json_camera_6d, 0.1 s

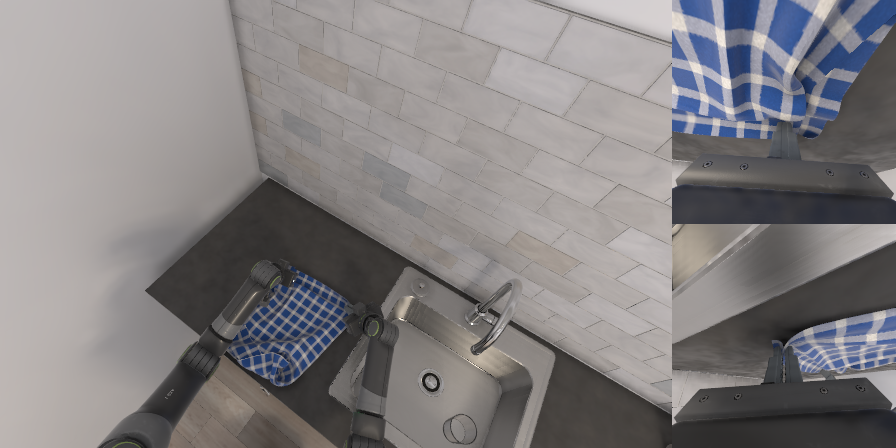R 43 274 1117, -40 -8 91, -85 41 -33, 4. L -165 168 1180, 16 12 98, -91 -37 19, 0. Camera 1267, 6 -56 -83
{"right": {"position": [0.043, 0.274, 1.117], "rotation": [0.347, 0.908, 0.236, -0.848, 0.411, -0.334], "gripper": 0.004}, "left": {"position": [-0.165, 0.168, 1.180], "rotation": [-0.382, 0.923, -0.050, -0.911, -0.366, 0.191], "gripper": 0.000}}

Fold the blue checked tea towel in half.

{"right": {"position": [0.044, 0.276, 1.122], "rotation": [0.347, 0.908, 0.234, -0.848, 0.410, -0.335], "gripper": 0.011}, "left": {"position": [-0.167, 0.168, 1.182], "rotation": [-0.382, 0.923, -0.053, -0.912, -0.367, 0.185], "gripper": 0.000}}
